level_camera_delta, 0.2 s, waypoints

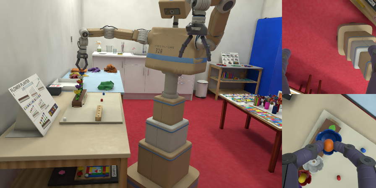R -492 314 1807, -12 98 15, 78 0 62, 12, tips 0 -15 145, 0 14 146. L 255 87 1006, 0 100 0, -75 0 67, 126, tips 0 75 146, 0 -74 147. Base. Camera 562, 1 27 96, 100 -5 0

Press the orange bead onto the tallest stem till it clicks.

R499502500501501500488t500514494i500478490 L500500500 B500500500
